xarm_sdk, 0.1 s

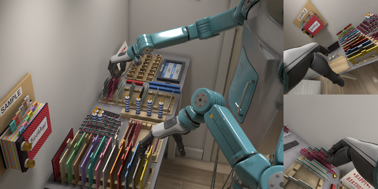R 566 -435 109, 13 -3 -99, 96 -25 14, 0, tips 15 40 124, 24 52 125, 6 54 124. L 390 230 267, 0 0 -100, -100 0 0, 96, tips 15 12 123, 21 -106 124, 4 -106 125. Base. Camera 480 1007 1016, -2 -82 -57, -100 0 3
right.set_servo_cartesian([566.3, -434.6, 108.7, 172.1, -0.2, 75.3])
right.set_gripper_position(0)
right.move_thumb(15.4, 40.4, 123.6)
right.move_index(23.8, 52.4, 124.8)
right.move_middle(6.2, 53.6, 124.3)
left.set_servo_cartesian([390.5, 230.1, 266.6, 180.0, 0.0, -90.0])
left.set_gripper_position(850)
left.move_thumb(15.2, 12.0, 123.1)
left.move_index(21.2, -105.7, 124.2)
left.move_middle(4.1, -106.2, 125.3)
base.move(0.0, 0.0, 0.0)

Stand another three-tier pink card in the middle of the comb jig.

right.set_servo_cartesian([566.3, -435.2, 110.6, 172.1, -0.2, 75.2])
right.move_thumb(16.4, 47.5, 121.4)
right.move_index(22.7, 48.1, 123.2)
right.move_middle(6.5, 51.0, 122.7)
left.set_servo_cartesian([390.4, 230.0, 266.6, 180.0, 0.0, -90.0])
